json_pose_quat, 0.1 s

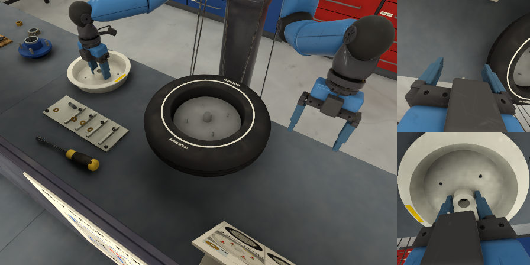R 394 -340 19, 0 0 -100, 0 -100 0, 52. L 415 421 184, 25 0 -97, 0 -100 0, 94. Base. Camera 881 382 638, -55 -32 -77, -53 85 3
{"right": {"position": [0.394, -0.340, 0.019], "rotation": [0.001, 1.000, -0.002, 0.000], "gripper": 0.052}, "left": {"position": [0.415, 0.421, 0.184], "rotation": [0.001, -0.992, -0.001, -0.124], "gripper": 0.094}, "base": [0.000, 0.000, 0.000]}

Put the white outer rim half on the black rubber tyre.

{"right": {"position": [0.394, -0.340, 0.018], "gripper": 0.038}}
